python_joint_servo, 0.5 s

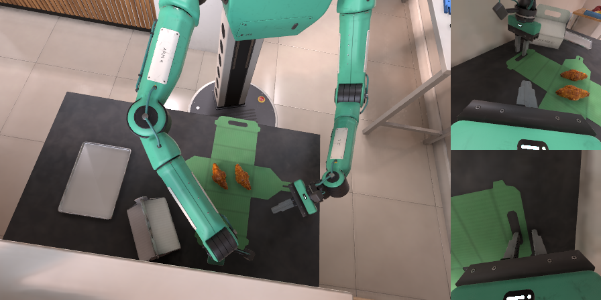R joints 69 28 -85 51 -102 74 -46, 747 -288 14, 0 0 -100, 94 -34 0, 27. L joints 38 9 -39 71 -101 57 -60, 677 -75 76, 15 -87 -47, -98 -17 0, 0. Torso joints 677. Base. Camera 767 -351 961, -34 16 -93, 20 97 9
right.servo_j([1.202, 0.480, -1.479, 0.893, -1.778, 1.297, -0.796])
right.gripper.move(0.027)
left.servo_j([0.658, 0.154, -0.686, 1.235, -1.762, 0.995, -1.049])
left.gripper.move(0.000)
torso.move(0.677)
base.move(0.000, 0.000, 0.000)

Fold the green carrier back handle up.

right.servo_j([1.195, 0.471, -1.483, 0.873, -1.784, 1.284, -0.802])
right.gripper.move(0.013)
left.servo_j([0.661, 0.151, -0.685, 1.226, -1.759, 0.996, -1.054])
